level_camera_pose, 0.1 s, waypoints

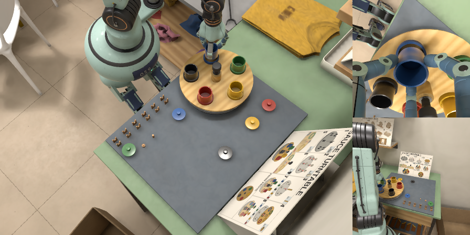R 65 1039 807, 0 100 0, 76 0 -65, 44, tips 0 -30 147, 25 14 146, -27 16 146. Base. Camera 1171, -6 89 45, 100 7 0
R516760452500600500576500435044t500500500i500500500m500500500 B500500500

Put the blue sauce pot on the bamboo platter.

R516763452500600500576500435030t500510497i488493495m512492496
